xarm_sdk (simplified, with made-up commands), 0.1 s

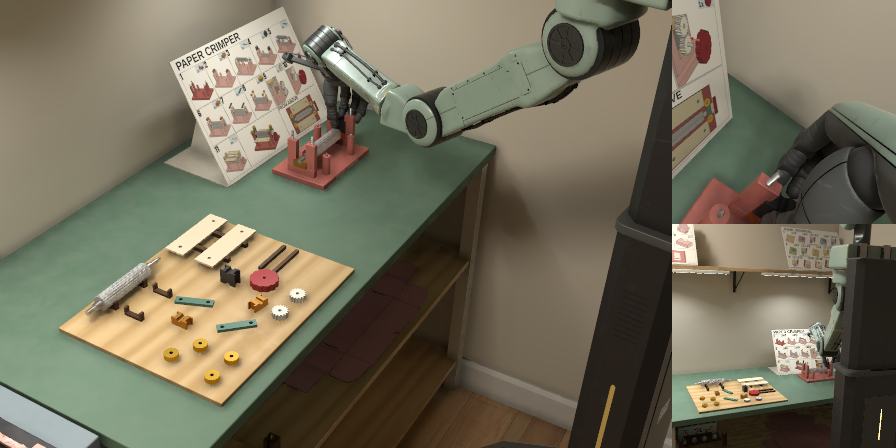R 757 -265 86, 3 -1 -100, 12 -99 1, 26, tips 19 33 149, 27 77 150, 6 78 150, -17 74 146. Base. Camera -440 1326 1099, 50 -67 -55, -79 -62 3
arm.set_servo_cartesian([757.2, -264.9, 86.2, 179.4, -1.9, 7.1])
arm.set_gripper_position(189)
arm.move_thumb(19.2, 32.9, 149.1)
arm.move_index(27.1, 77.4, 150.0)
arm.move_middle(5.6, 77.8, 150.0)
arm.move_ring(-16.5, 74.3, 145.7)
base.move(0.0, 0.0, 0.0)

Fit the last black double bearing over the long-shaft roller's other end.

arm.set_servo_cartesian([757.3, -264.9, 89.1, 179.4, -1.9, 7.1])
arm.set_gripper_position(185)
arm.move_thumb(19.3, 33.1, 149.1)
arm.move_index(27.1, 77.5, 150.0)
arm.move_middle(5.7, 78.1, 149.9)
arm.move_ring(-16.5, 78.3, 145.7)
